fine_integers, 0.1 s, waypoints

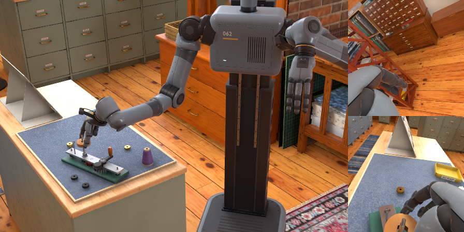R 436 -590 122, 27 -32 -91, -86 -51 -8, 32, tips 15 13 123, 26 78 125, 6 44 64, -13 41 57. L 564 218 442, 0 1 -100, -100 1 0, 96, tips 17 13 122, 29 -106 123, 6 -107 125, -18 -107 121. Base. Camera 1977 252 1094, -85 -26 -45, -27 96 -3
43579,-59047,12157,25393,-14685,6114,3164,1537,1277,12342,2634,7770,12506,560,4412,6445,-1342,4148,5720,56375,21806,44169,-22095,22263,123,9600,1694,1268,12195,2906,-10599,12348,560,-10691,12459,-1799,-10702,12099,0,0,0

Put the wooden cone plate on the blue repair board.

43607,-59151,15234,25383,-14685,6088,1675,1839,3342,12051,2435,5681,12093,560,4408,6488,-1341,4246,5630,56467,21728,44200,-22207,22180,53,9600,1694,1268,12195,2906,-10599,12348,560,-10691,12459,-1799,-10702,12099,0,0,-5
